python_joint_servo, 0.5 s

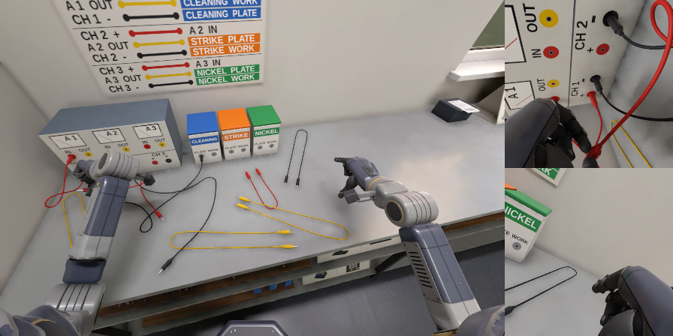R joints 85 36 -79 112 35 -48 12, 535 -276 108, 47 15 -87, 88 0 48, 72, tips 15 -12 123, 16 105 124, 6 44 74, -10 40 66, -21 39 60. L joints 49 40 -48 90 -25 -92 0, 491 502 98, -32 69 -64, -90 -43 -1, 0, tips 18 -36 106, 18 -57 108, 7 -44 66, -10 -42 59, -21 -40 53. Torso joints 500. Base. Head 0 46. Camera 114 0 583, 70 0 -72, 0 -100 0
right.servo_j([1.478, 0.623, -1.385, 1.963, 0.611, -0.840, 0.213])
right.gripper.move(0.072)
right.move_thumb(0.015, -0.012, 0.123)
right.move_index(0.016, 0.105, 0.124)
right.move_middle(0.006, 0.044, 0.074)
right.move_ring(-0.010, 0.040, 0.066)
right.move_little(-0.021, 0.039, 0.060)
left.servo_j([0.860, 0.692, -0.842, 1.564, -0.442, -1.603, -0.008])
left.gripper.move(0.000)
left.move_thumb(0.018, -0.036, 0.106)
left.move_index(0.018, -0.057, 0.108)
left.move_middle(0.007, -0.044, 0.066)
left.move_ring(-0.010, -0.042, 0.059)
left.move_little(-0.021, -0.040, 0.053)
torso.move(0.500)
base.move(0.000, 0.000, 0.000)
head.move(-0.001, 0.799)

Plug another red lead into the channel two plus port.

right.gripper.move(0.071)
right.move_index(0.016, 0.106, 0.124)
right.move_middle(0.006, 0.043, 0.075)
right.move_ring(-0.009, 0.041, 0.067)
left.servo_j([1.049, 0.569, -0.895, 1.708, -0.253, -1.287, -0.312])
left.move_thumb(0.019, -0.039, 0.104)
left.move_index(0.019, -0.055, 0.107)
left.move_middle(0.006, -0.044, 0.066)
left.move_little(-0.021, -0.041, 0.053)
head.move(-0.001, 0.801)
